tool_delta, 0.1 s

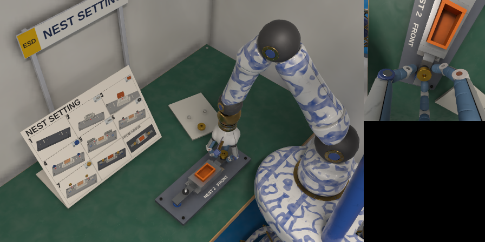R 139 1152 867, -1 100 1, -60 -1 80, 37, tips 0 -26 146, 23 13 147, -23 14 147. Base. Camera 1214, 0 75 66, 100 0 0

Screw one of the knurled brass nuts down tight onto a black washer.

R500500500500500446499t500500500i499500500m500500500 B500500500
